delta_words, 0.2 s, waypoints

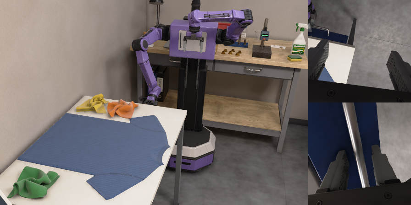R -28 1109 1960, -24 50 -83, 13 87 48, 39. L 258 667 2026, 0 100 0, 98 0 -22, 94. Base. Camera 1159, 1 46 89, 100 -2 0

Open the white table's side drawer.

R right 0 tipaway 0 close 7 L right 0
